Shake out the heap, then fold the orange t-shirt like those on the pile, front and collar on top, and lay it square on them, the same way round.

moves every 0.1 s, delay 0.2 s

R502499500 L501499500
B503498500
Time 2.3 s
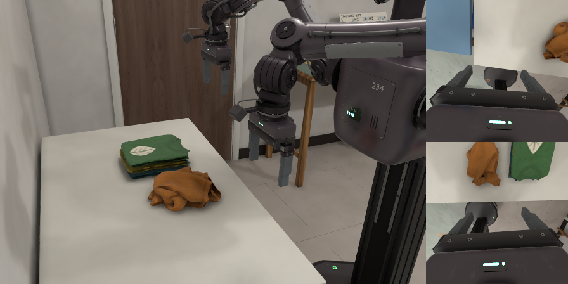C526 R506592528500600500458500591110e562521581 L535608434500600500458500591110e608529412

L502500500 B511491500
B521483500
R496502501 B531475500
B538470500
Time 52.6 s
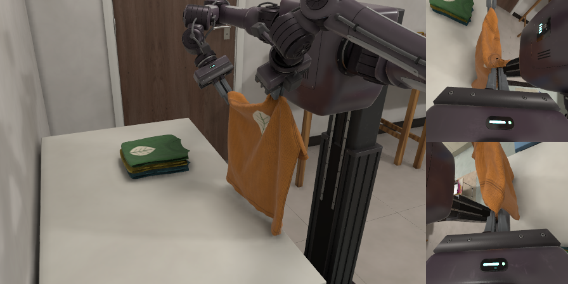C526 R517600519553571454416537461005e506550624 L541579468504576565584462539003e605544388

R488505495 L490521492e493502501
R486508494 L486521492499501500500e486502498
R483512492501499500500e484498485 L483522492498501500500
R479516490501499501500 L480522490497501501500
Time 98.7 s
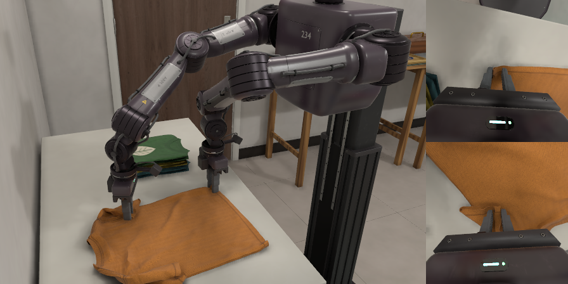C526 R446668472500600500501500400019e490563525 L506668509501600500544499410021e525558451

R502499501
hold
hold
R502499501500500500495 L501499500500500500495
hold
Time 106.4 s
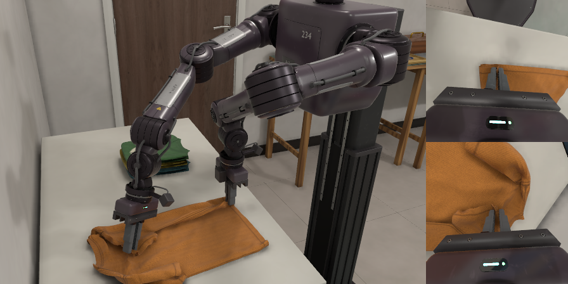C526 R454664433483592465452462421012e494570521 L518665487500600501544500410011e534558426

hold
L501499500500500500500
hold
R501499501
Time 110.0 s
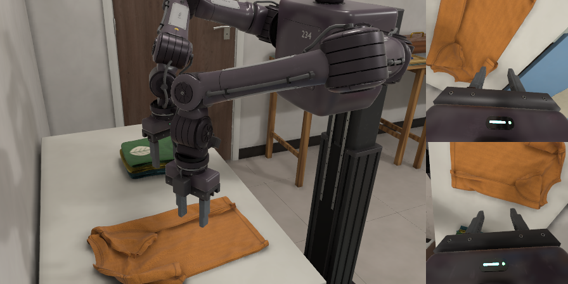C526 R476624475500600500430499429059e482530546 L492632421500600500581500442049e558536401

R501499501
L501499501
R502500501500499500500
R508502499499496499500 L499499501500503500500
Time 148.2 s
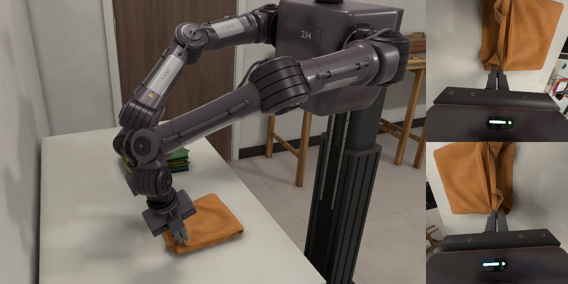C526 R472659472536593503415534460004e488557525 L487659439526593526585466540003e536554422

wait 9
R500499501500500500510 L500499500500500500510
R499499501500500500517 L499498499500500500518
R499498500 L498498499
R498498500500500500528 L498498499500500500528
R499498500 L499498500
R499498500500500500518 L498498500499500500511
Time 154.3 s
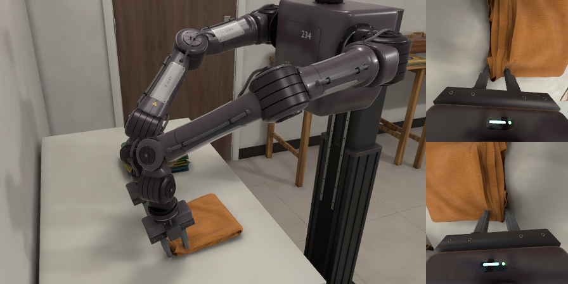C526 R469667470524597502412523459035e489561525 L484667438517597517589477541035e537557421

R503499502500500500494 L503499502500500500495
R503499502
R503499502500500500495 L503499501500500501493
R503500503
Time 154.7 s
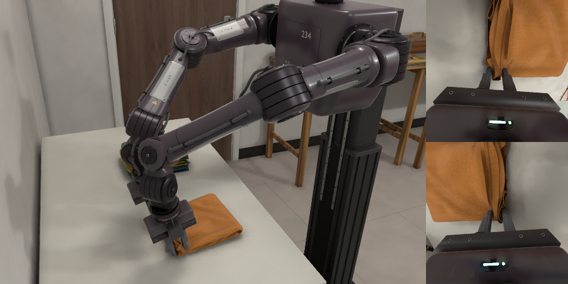C526 R470667470524597501412523459023e488561526 L485667438517597517589477540023e537557421

R504500503500500500493 L503499502500500500495
L503500502
R503499502500500500496 L503500502500500500495
R503500502 L503500502
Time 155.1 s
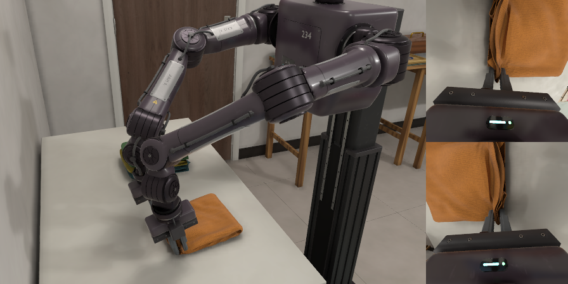C526 R471667471524597501412523459012e487560527 L486667438517597517589478540012e538557420

R503501503 L503500502
R503501503
R503500503 L503500501
hold
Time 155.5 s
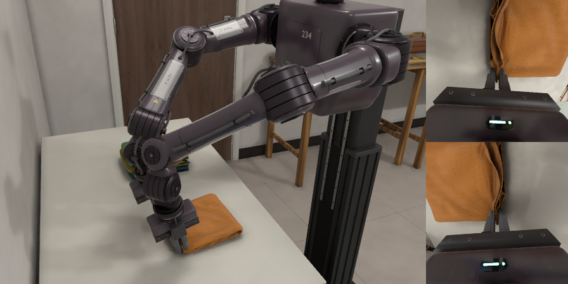C526 R471667471524597501412523459007e487560528 L486667439517597518589478540007e538557419

hold
R502501502 L502501501
hold
hold
hold
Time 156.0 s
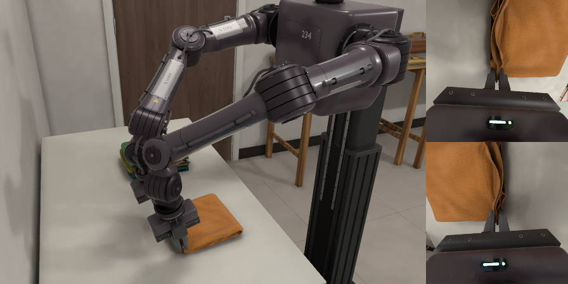C526 R472667471524597501412523459007e487560528 L487667439516597518589478540007e538557419

hold
L502500501
R501500502 L502500501499499499500
R501499502 L501499501
R502498503
R502497503500500501500 L502497501
R502495502 L503494501500500501500
R503490502500500501500 L503490502
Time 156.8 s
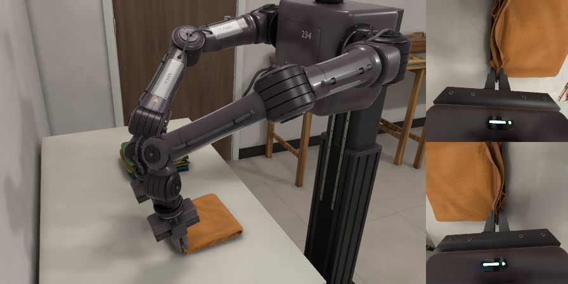C526 R472666472524597501412523459007e486559529 L487667439517597517588477541007e538556419

R504485503499500502500 L504486502499500502500
R505481504499501502500 L506481502499500502500
R505477504498501502500 L507477503499500503500
R506476504498500503500 L507476503499500503500
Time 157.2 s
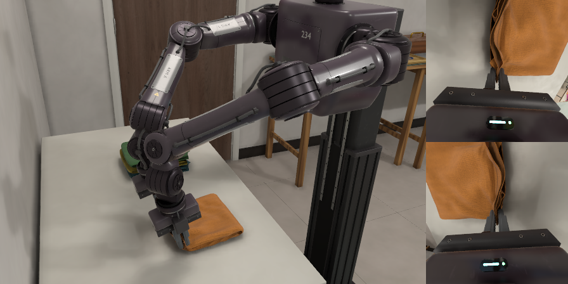C526 R473662472522598501411520459006e484555533 L488662439515598516589480542007e541552415

R507475504498500503500 L506475503500500503500
R506476503498500502500 L506476503500500503500
R505480503499500501500 L505479503499500502500
R504488502499500501500 L504488502
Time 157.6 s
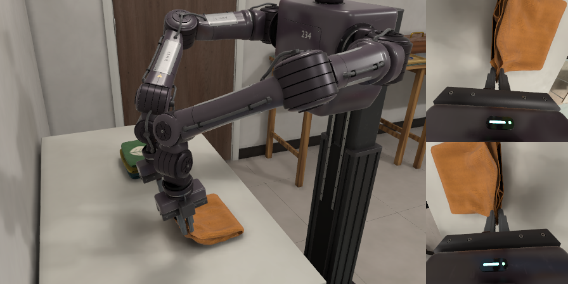C526 R475650474517598497410515459006e480548541 L491650440509598515590485542007e547546408

hold
hold
hold
hold
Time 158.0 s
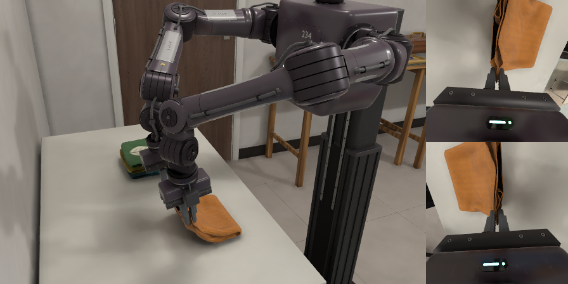C526 R476647474516599496410513459006e480546543 L491647441509599515590486542007e548544408

L501499501
L500499501500500501500
R500500501
hold
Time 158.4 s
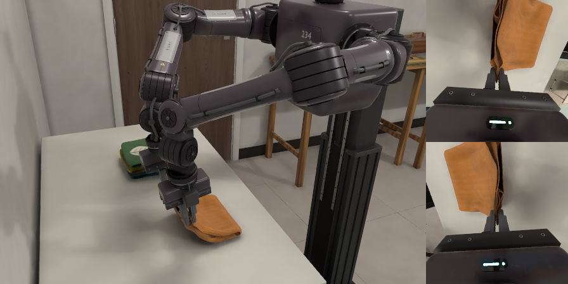C526 R476647474517599496410514458006e480546543 L491647441509599515590486542007e548544408

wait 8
R501499501500500500497 L501499501500500500497
hold
hold
hold
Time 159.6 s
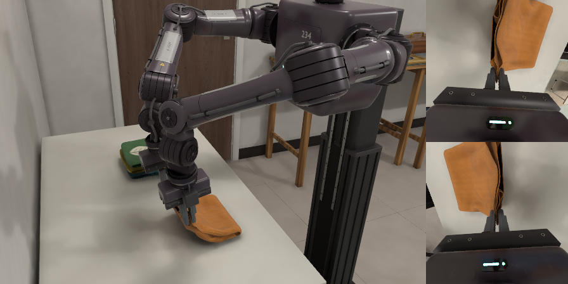C526 R476647474517599496410514458006e480546543 L491647441508599515590486542007e548544407

hold
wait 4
R502498501 L502498501
R504493502499500501500 L504493502500500502500
R507488503498500503500 L507488503499500504500
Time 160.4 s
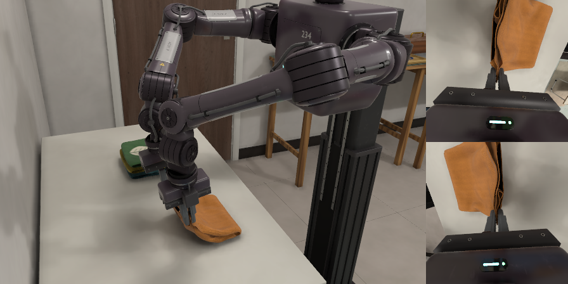C526 R476647474517599496410514458005e480546543 L491647441508599515590486542005e549544407

R509484505497500504500 L509484504499500504500
R509481505497500504500e499486511 L509481504499500504500
R508479504497500503500e499486512 L508479504499500505500
R507479503497500503500 L507479503499500505500
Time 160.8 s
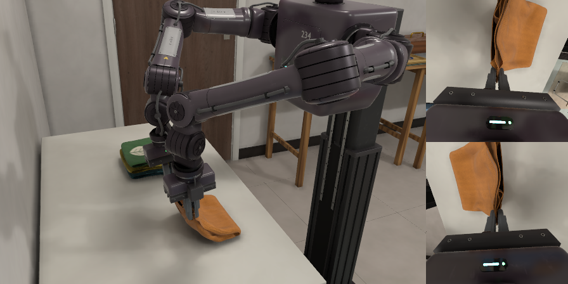C526 R479642475512599493410508458005e479541549 L494642442503599514590491542005e554541403

R505478503497500503500 L506478503500500504500e512488494
R504477503498499503500 L504476503500500504500
R503476503499499502500 L503476502
R501475502500500501500 L502476502
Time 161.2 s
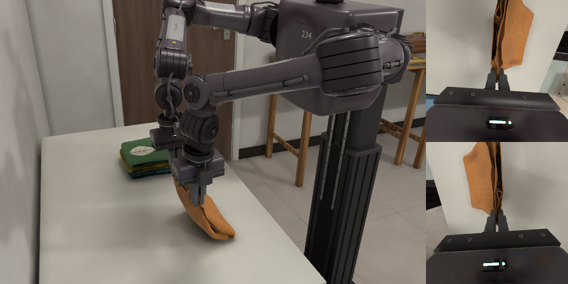C526 R481632476507599488409502458005e479536554 L496632443496599513591498542005e561535400

R498475501 L499475501
R497476502 L496475501
R494476502 L494476502
R492477502e504486502 L492477502
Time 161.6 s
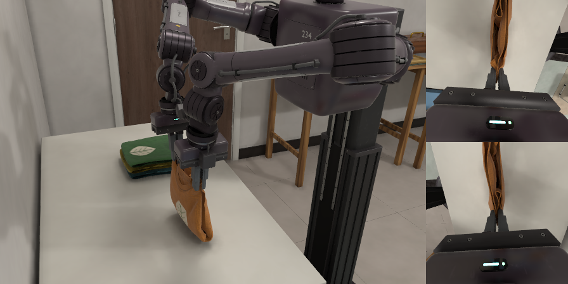C526 R481622476506599488409500458005e480531557 L496621443495599513591499542005e563531400

R491478502 L491478502
R490479501 L490479502e493488509
R489480501 L489480501
R488482501 L488482501
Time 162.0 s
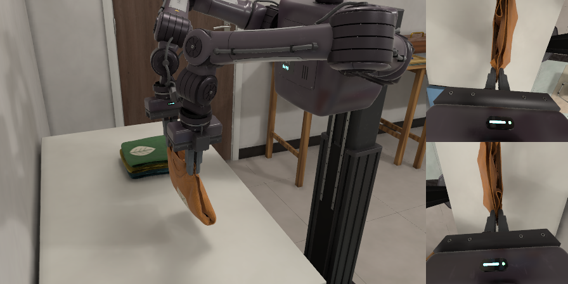C526 R477612477506599488409501458005e481526558 L492612444495599513591499542005e561526403

R488485501e504490497 L488484501e492489511
R490487500499500501500e506486496 L490487501500500501500e494485512
R495492500e504491497 L495492500
hold
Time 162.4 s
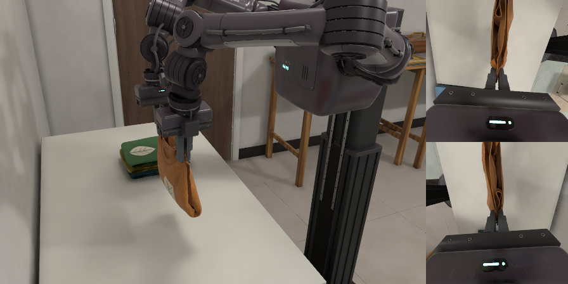C526 R471604477506599488410501457005e483521557 L487604444495599513591499542005e559521407

R501499501
hold
hold
hold
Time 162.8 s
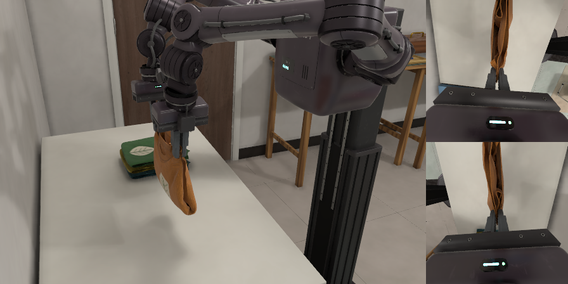C526 R470603477506599487409500458005e484520557 L486603444494599513591500542005e559520407

hold
hold
hold
hold
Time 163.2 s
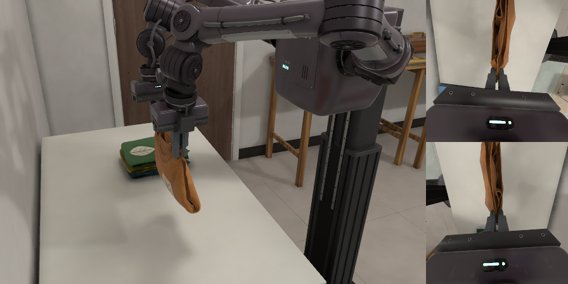C526 R470603477506599487409500458005e484520558 L486603444494599513591500542005e559520407

hold
hold
L501499501
hold
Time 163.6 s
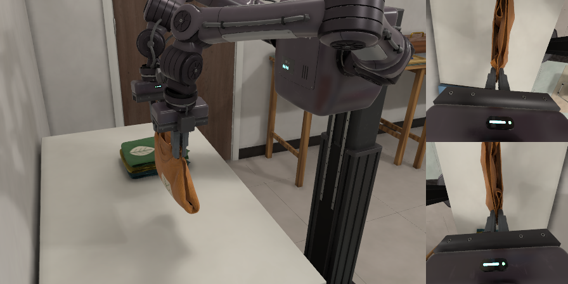C526 R470603477506599487409500458005e484520558 L486603444494599513591500542005e559520407

hold
hold
hold
hold
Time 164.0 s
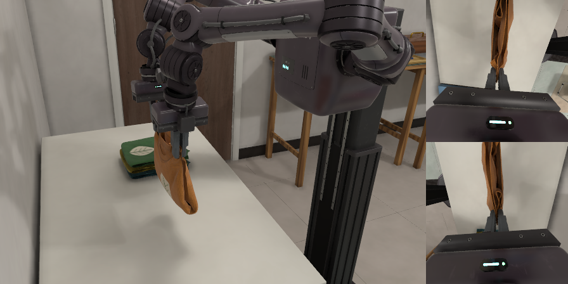C526 R470603477506599487409500458005e484520558 L486603444494599513591500542005e559520407

hold
hold
hold
hold
